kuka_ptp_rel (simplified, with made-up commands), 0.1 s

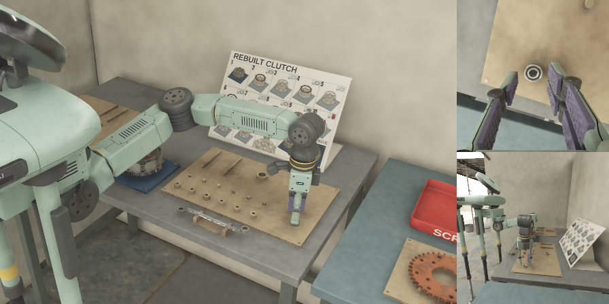R joints 1 106 86 84 75 95 156, 627 -397 40, 0 0 -100, 89 46 0, 40. Torso joints 584. Base. Camera -301 -855 856, 68 50 -53, 61 -79 3

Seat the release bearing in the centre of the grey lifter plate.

PTP_REL {A1 -0.04, A2 -0.41, A3 0.31, A4 0.27, A5 0.35, A6 -0.40, A7 -0.11}
